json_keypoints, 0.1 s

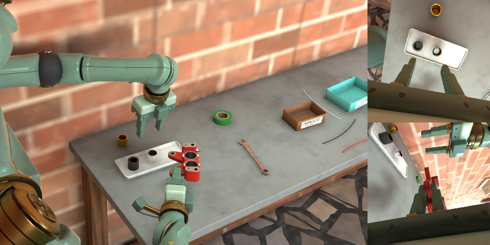R 533 28 126, 58 81 0, 0 0 100, 12. L 561 210 140, -3 16 -99, 100 6 -2, 52. Camera -76 -835 1071, 47 65 -59, 83 -55 6
{"right": {"points": [463.3, -69.4, 125.7, 532.9, 28.3, 109.6, 533.0, 28.3, 141.5]}, "left": {"points": [563.9, 191.3, 258.6, 596.6, 212.4, 139.6, 524.9, 208.0, 140.8]}}

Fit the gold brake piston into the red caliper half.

{"right": {"points": [463.2, -68.8, 125.8, 533.0, 29.0, 116.4, 532.9, 28.8, 136.7]}, "left": {"points": [565.9, 237.4, 224.9, 589.1, 274.7, 107.6, 520.6, 252.9, 109.2]}}
